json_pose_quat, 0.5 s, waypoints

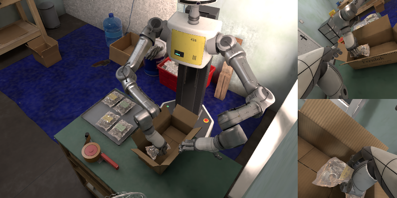R 702 88 851, -2 -7 -100, 23 97 -7, 28, tips 15 28 134, 24 72 135, 7 73 135, -11 69 132. L 721 317 1010, 0 0 -100, -22 98 0, 104, tips 6 39 115, 25 -143 112, 6 -143 112, -12 -143 108. Base. Camera 1318 389 2003, -59 -33 -73, -47 88 -3
{"right": {"position": [0.702, 0.088, 0.851], "rotation": [0.005, -0.118, -0.992, 0.036], "gripper": 0.028, "thumb": [0.015, 0.028, 0.134], "index": [0.024, 0.072, 0.135], "middle": [0.007, 0.073, 0.135], "ring": [-0.011, 0.069, 0.132]}, "left": {"position": [0.721, 0.317, 1.010], "rotation": [0.002, -0.110, 0.994, -0.002], "gripper": 0.104, "thumb": [0.006, 0.039, 0.115], "index": [0.025, -0.143, 0.112], "middle": [0.006, -0.143, 0.112], "ring": [-0.012, -0.143, 0.108]}, "base": [0.000, 0.000, 0.000]}

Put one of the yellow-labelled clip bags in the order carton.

{"right": {"position": [0.702, 0.088, 0.794], "rotation": [0.002, -0.118, -0.992, 0.036], "thumb": [0.014, 0.027, 0.134], "index": [0.025, 0.074, 0.136], "middle": [0.007, 0.075, 0.136], "ring": [-0.011, 0.071, 0.132]}, "left": {"thumb": [0.006, 0.040, 0.114]}}
